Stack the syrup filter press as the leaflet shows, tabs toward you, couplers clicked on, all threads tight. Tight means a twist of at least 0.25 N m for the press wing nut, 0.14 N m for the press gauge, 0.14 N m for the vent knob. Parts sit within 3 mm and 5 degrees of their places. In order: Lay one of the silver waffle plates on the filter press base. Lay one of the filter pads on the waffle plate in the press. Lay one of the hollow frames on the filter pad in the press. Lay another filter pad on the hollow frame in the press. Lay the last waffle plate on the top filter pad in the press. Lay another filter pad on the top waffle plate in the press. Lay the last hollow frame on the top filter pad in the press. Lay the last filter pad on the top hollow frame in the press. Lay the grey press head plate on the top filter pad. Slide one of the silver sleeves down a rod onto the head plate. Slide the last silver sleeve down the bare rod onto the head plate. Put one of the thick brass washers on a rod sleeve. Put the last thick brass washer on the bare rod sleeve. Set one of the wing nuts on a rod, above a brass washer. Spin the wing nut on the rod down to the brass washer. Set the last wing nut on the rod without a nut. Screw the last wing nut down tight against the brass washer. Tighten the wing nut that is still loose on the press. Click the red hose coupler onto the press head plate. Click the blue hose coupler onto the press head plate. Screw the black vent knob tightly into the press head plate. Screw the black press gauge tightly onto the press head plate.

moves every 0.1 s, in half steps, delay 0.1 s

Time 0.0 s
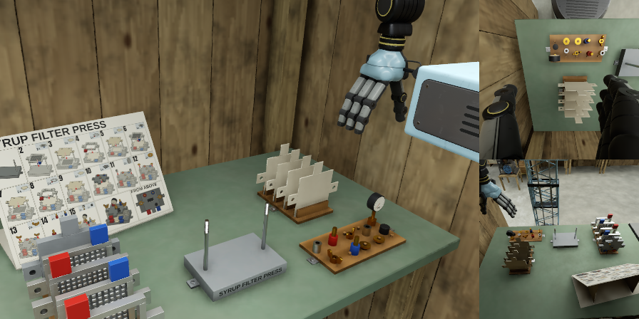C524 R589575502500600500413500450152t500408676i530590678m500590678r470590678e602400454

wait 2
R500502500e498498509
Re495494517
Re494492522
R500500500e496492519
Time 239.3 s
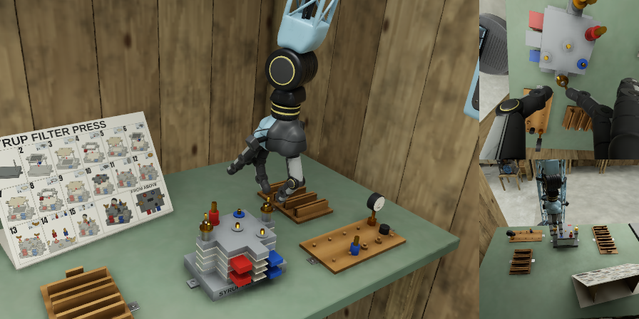C524 R525605454497600504438495578024t500475676i530615665m500522678r470623658e552425427

R620514518496550499500i500509492
R620514520496550499500i500503497
R622516519496550499500
R620518518498550498500i500502498
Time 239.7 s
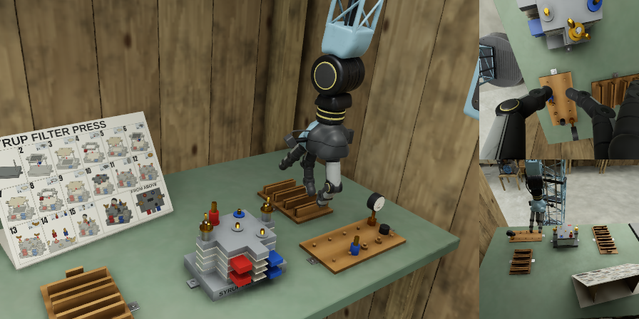C524 R553608458499600502476498597024t500475676i530623659m500522678r470625657e570425438

R609528516498546498500
R592544513498538498500i500504496
R561568511498524498500
R532582506500514498500
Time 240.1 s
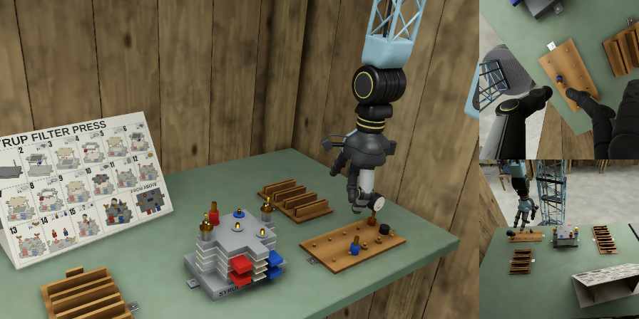C524 R573614461500600500505500600024t500475676i530622659m500522678r470625657e580430445

R511570502
R502548500
R500522500
hold
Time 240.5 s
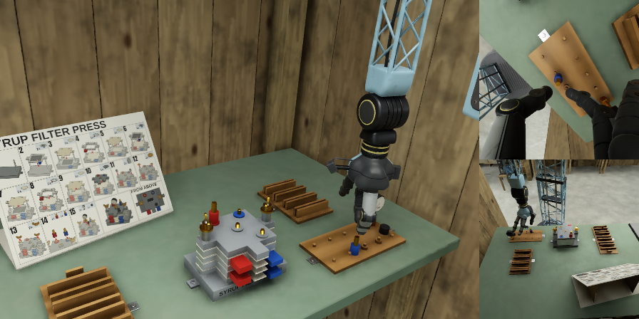C524 R578629462501600499511500599024t500475676i530622659m500522678r470625657e581444451

hold
hold
R500510500
R500522498
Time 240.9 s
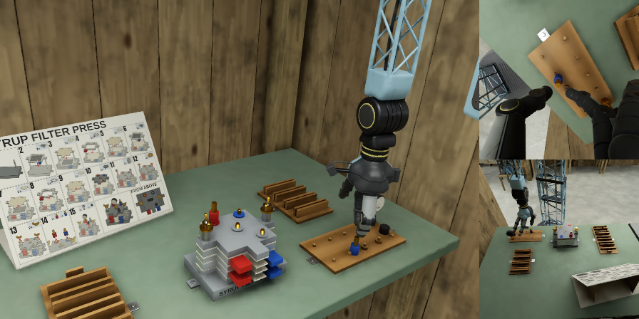C524 R578630462501600500511500599024t500475676i530622659m500522678r470625657e581444451

R498532498
R498538498
R500534498
R500526500t500502500i500503497m500499500
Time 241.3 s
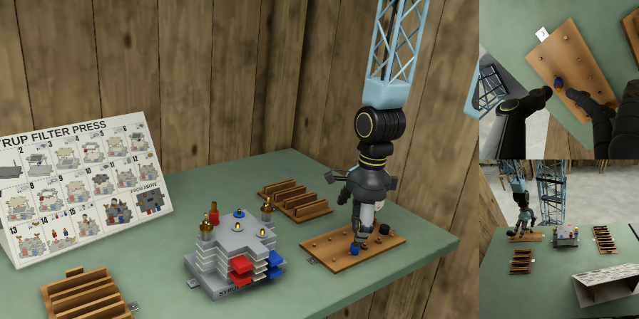C524 R577636462501600500511500599024t500475676i530622659m500522678r470625657e579451453

R500514500t500505500m500496500
Rt500505500
R500502500t500505500i500503497m500496500
Rt500505500m500496500
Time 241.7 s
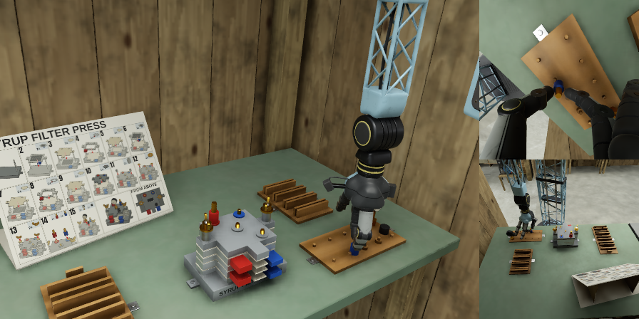C524 R577640462501600500511500599016t500479676i530621660m500519678r470625657e579454453

Rt500505500m500496500
Rt500505500m500496500
Rt500504498m500494498r500500501
Rt500514493i500501499m500479490r500495505
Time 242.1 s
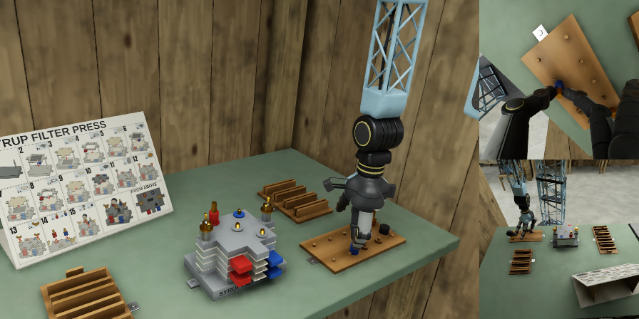C524 R577640462501600500511500599010t500483676i530621661m500517678r470625657e579454453

R502496500t500522488i500497502m500465481r500493506
R502482500t500525487i500494505m500462478r500491508
R500462500i500494505m500462478r500492506
R500432500i500496503r500492506
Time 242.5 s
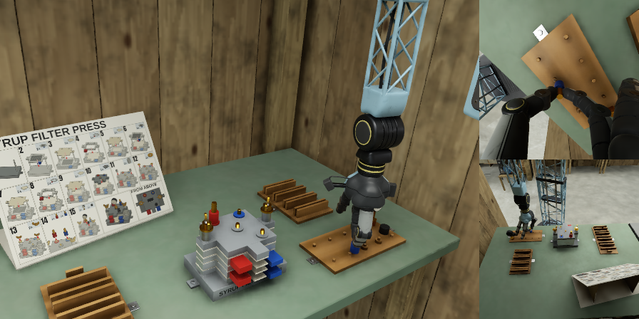C524 R577637462501600500511500599006t500486675i530614666m500515677r470617664e580451453

R500406500i500496503r500492506
R500386500r500492505
R498380500
R487382498
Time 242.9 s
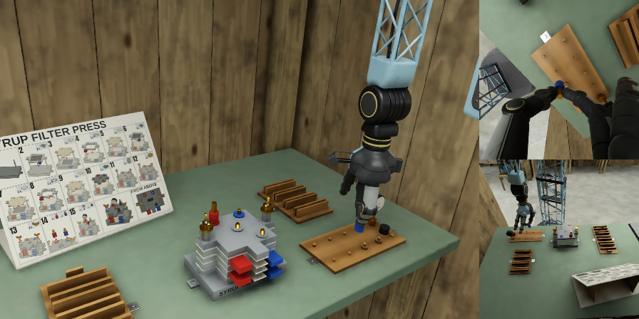C524 R577620462500600501511499599006t500486675i530610669m500515677r470609670e581435448

R469392498498500500500i500499501m500462478r500496502
R436418496r500494503e478432451
R404450496
R383478496r500495502
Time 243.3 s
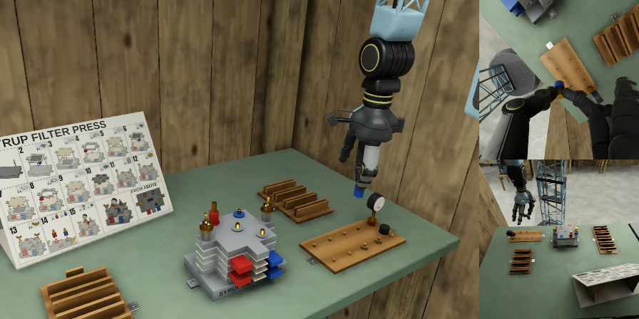C524 R570597462500600501511499599006t500486675i530608670m500515677r470602673e581415437

R373494494r500496502
R374500492r500496502
R376500493
R375498496
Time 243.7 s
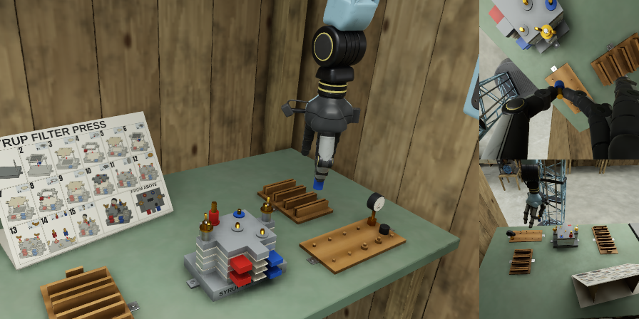C524 R541595460501600500511500599006t500486675i530608670m500515677r470596676e560416427

R375500496
R380502493
R393508494
R422528497
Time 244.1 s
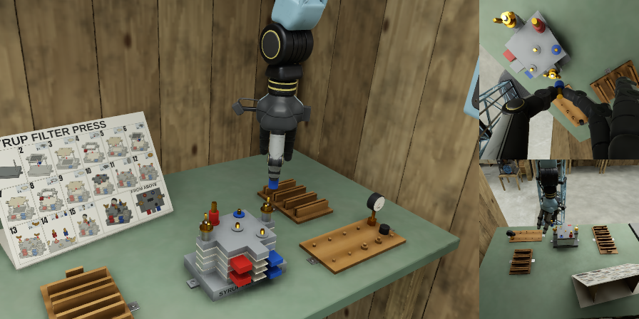C524 R518595459501600500511500599006t500486675i530608670m500515677r470596676e548420421

R453552497
R478556500
R494544501
R502522500
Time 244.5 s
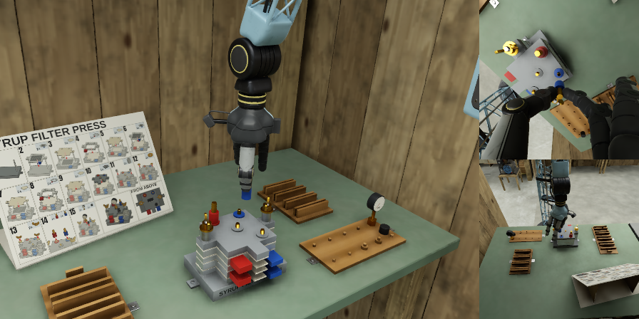C524 R506605459501600500511500599006t500486675i530608670m500515677r470596676e539432420

hold
hold
R494502499502500500500
R487506498504500499500
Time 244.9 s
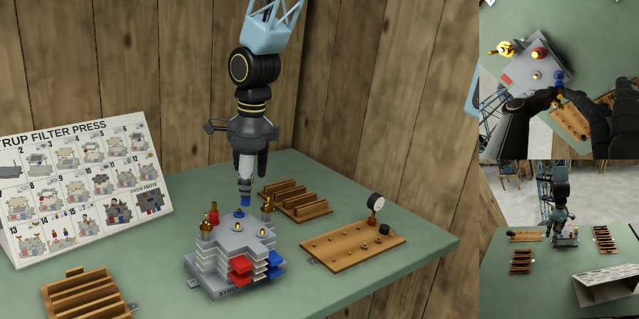C524 R506607458500600500511500599006t500486675i530608670m500515677r470596676e539433420

R483508497
R485508497504500497500
R494508499
R498512498
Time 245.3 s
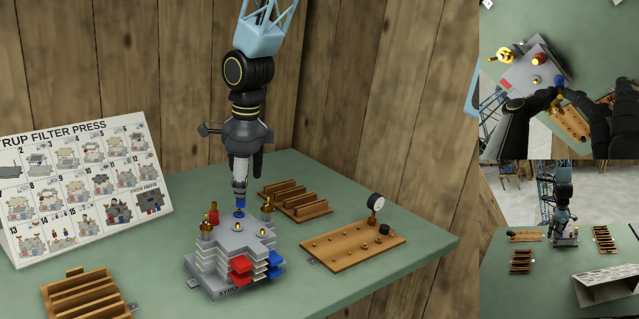C524 R503608458502600502511498599006t500486675i530608670m500515677r470596676e535434417

R500516500
R500516500
R500510502
hold
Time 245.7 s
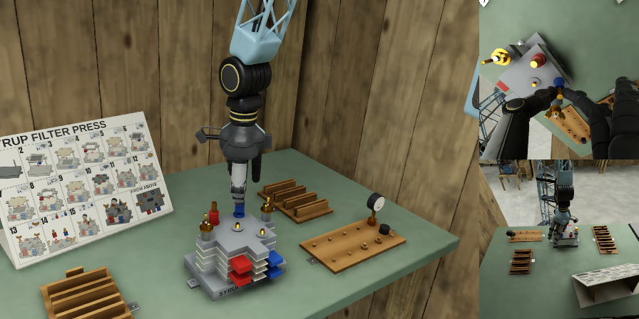C524 R503612458502600502511497599006t500486675i530608670m500515677r470596676e533438417

R502500500
hold
hold
R500504500
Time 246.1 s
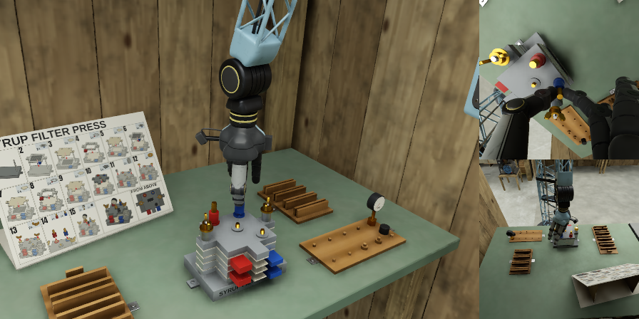C524 R503612458502600503511497599006t500486675i530608670m500515677r470596676e534438417

R502510500
R502514500
R502514500
hold
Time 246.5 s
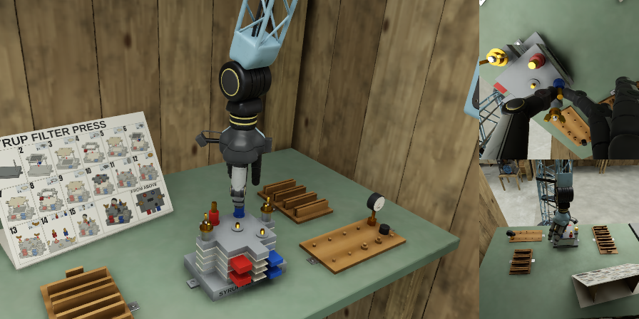C524 R503613458502600503511497599006t500486675i530608670m500515677r470596676e533439418

hold
R502504500
R502498500
R502492500
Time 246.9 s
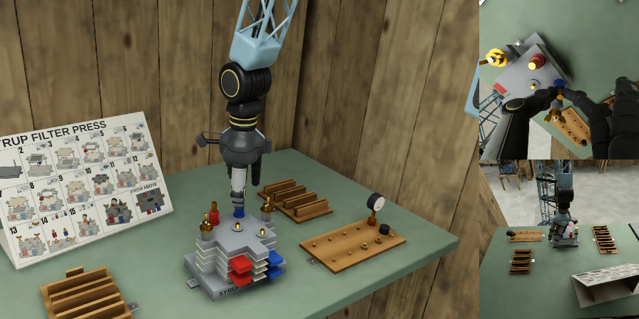C524 R503614458502600503511497599006t500486675i530608670m500515677r470596676e533439417

R502490500
R502490500
hold
hold
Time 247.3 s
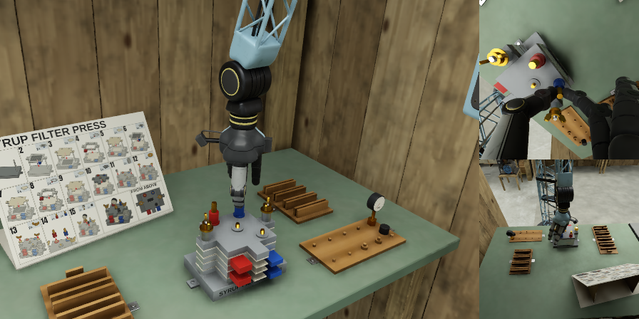C524 R503613458502600503511497599006t500485675i530608670m500515677r470596676e533438417

R500494500t500518492m500470484r500499500
R500496500t500506498m500489496
Rt500499500m500500501r500501500
Rm500501500r500501500
Rt500500499
Rt500500499m500500499
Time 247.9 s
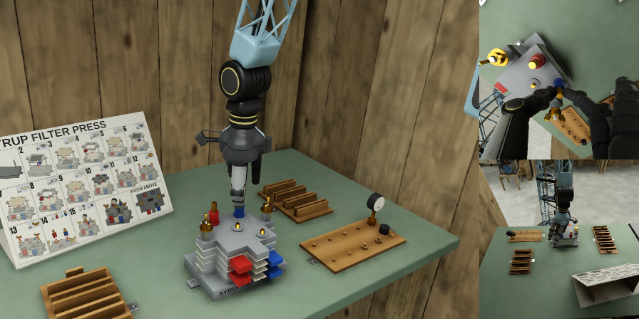C524 R503613458502600503511497599011t500483676i530608670m500517678r470596676e533438417

R502484500t500498499m500502499
R504466499t500493500i500505496m500506500r500509495
R513450504t500492500i500509493m500506500r500517490
R528448509500502500500t500496501i500510493m500502501r500518489
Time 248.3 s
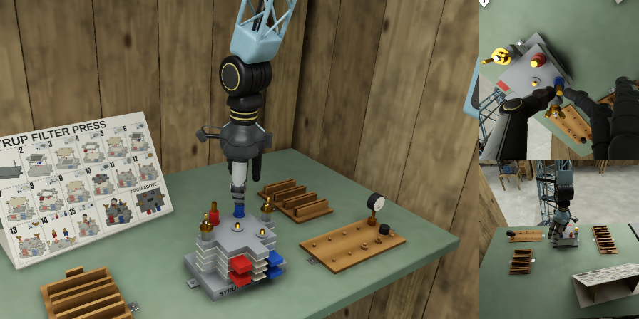C524 R503609458502600503511497599015t500481675i530609670m500519677r470597675e534435417

R556468518500508500500t500497500i500511491m500502500r500516489
R584494524498510500500t500497500i500508493r500513490
R604510531498512502500t500498500i500506495m500502500r500509493
R614516533498514502500t500498500m500502500r500506495
